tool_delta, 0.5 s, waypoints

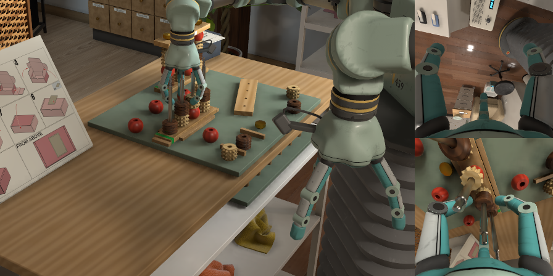R -41 717 1536, 1 100 0, 9 0 -100, 47, tips 0 -32 146, 27 16 146, -27 16 146. L 198 516 759, 0 100 0, -19 0 98, 142, tips 0 82 147, 71 -41 147, -71 -41 147. Base. Camera 826, 2 48 88, 100 -3 0

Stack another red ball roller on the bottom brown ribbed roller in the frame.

R440503402500500506512t500494500i505503500m494503500 L500500500 B500500500
